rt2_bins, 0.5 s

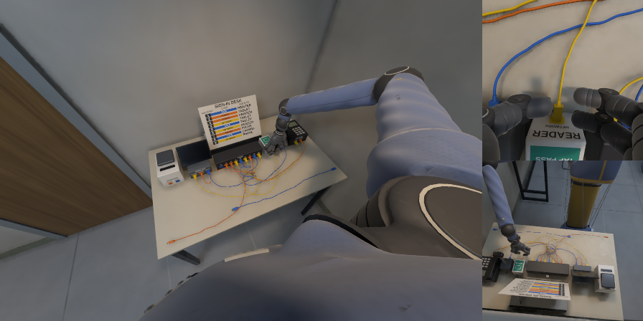R 726 -537 74, 1 3 -100, -4 100 3, 22, tips 0 -23 159, 15 22 160, -15 22 160. Base. Camera 126 -38 938, 56 -23 -79, -38 -92 0

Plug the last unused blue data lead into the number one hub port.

0 93 90 150 124 127 92 211 128 127 128 128 129 128 128 129 128 128 128 128
